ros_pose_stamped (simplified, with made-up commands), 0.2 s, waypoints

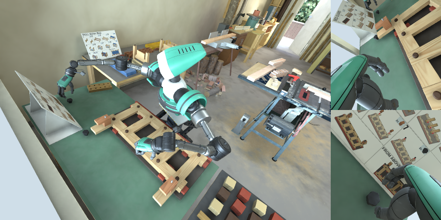R 699 -404 75, 1 -1 -100, 87 50 1, 48, tips 15 15 124, 24 78 125, 6 78 125, -10 40 66, -22 39 59. L 462 335 169, 1 0 -100, -39 92 -1, 59, tips 15 -10 124, 24 -84 126, 6 -84 125, -10 -40 66, -21 -39 59. Base. Camera 716 705 849, -50 -58 -65, -83 53 16
right_pose: {position: {x: 0.6990, y: -0.4036, z: 0.0752}, orientation: {x: 0.499, y: 0.866, z: 0.001, w: 0.007}}
right_gripper: {position: 0.0480}
right_thumb: {thumb_x: 0.0151, thumb_y: 0.0153, thumb_z: 0.1242}
right_index: {index_x: 0.0236, index_y: 0.0785, index_z: 0.1251}
right_middle: {middle_x: 0.0060, middle_y: 0.0782, middle_z: 0.1251}
right_ring: {ring_x: -0.0098, ring_y: 0.0402, ring_z: 0.0665}
right_little: {little_x: -0.0215, little_y: 0.0392, little_z: 0.0593}
left_pose: {position: {x: 0.4619, y: 0.3352, z: 0.1693}, orientation: {x: -0.200, y: 0.980, z: -0.002, w: 0.006}}
left_gripper: {position: 0.0594}
left_thumb: {thumb_x: 0.0152, thumb_y: -0.0096, thumb_z: 0.1244}
left_index: {index_x: 0.0238, index_y: -0.0842, index_z: 0.1257}
left_middle: {middle_x: 0.0063, middle_y: -0.0839, middle_z: 0.1252}
left_ring: {ring_x: -0.0098, ring_y: -0.0403, ring_z: 0.0661}
left_little: {little_x: -0.0210, little_y: -0.0392, little_z: 0.0593}
base: {forward: 0.0000, left: 0.0000, turn_left: 0.000}

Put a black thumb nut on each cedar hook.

right_pose: {position: {x: 0.7006, y: -0.4041, z: 0.0327}, orientation: {x: 0.499, y: 0.866, z: 0.001, w: 0.007}}
right_gripper: {position: 0.0483}
right_thumb: {thumb_x: 0.0153, thumb_y: 0.0152, thumb_z: 0.1242}
right_index: {index_x: 0.0236, index_y: 0.0786, index_z: 0.1251}
right_middle: {middle_x: 0.0060, middle_y: 0.0790, middle_z: 0.1251}
right_ring: {ring_x: -0.0099, ring_y: 0.0400, ring_z: 0.0658}
right_little: {little_x: -0.0211, little_y: 0.0385, little_z: 0.0593}
left_pose: {position: {x: 0.4614, y: 0.3345, z: 0.1695}, orientation: {x: -0.196, y: 0.981, z: 0.000, w: 0.010}}
left_gripper: {position: 0.0604}
left_thumb: {thumb_x: 0.0153, thumb_y: -0.0097, thumb_z: 0.1244}
left_index: {index_x: 0.0238, index_y: -0.0843, index_z: 0.1257}
left_middle: {middle_x: 0.0063, middle_y: -0.0844, middle_z: 0.1252}
left_ring: {ring_x: -0.0099, ring_y: -0.0409, ring_z: 0.0655}
left_little: {little_x: -0.0214, little_y: -0.0399, little_z: 0.0588}
base: {forward: 0.0000, left: 0.0004, turn_left: 0.000}
